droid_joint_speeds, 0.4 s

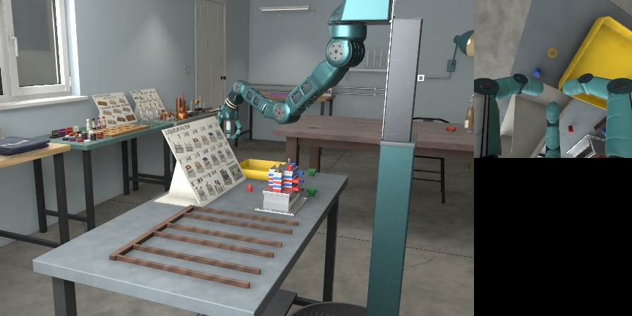R joints 25 41 73 13 -77 162, 605 -218 948, -1 1 -100, -100 9 1, 30, tips 0 -23 136, 20 12 136, -20 11 136. Torso joints 700. Base. Camera -158 1620 1316, 36 -91 -22, -93 -37 1

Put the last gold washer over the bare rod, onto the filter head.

[0.02, -0.04, -0.72, 0.01, 0.78, -0.08, 0.80, 0.000, 0.000, 0.000, 0.000, 0.000, 0.000, 0.000, 0.000, 0.000, 0.000, 0.000, 0.000, 0.000]
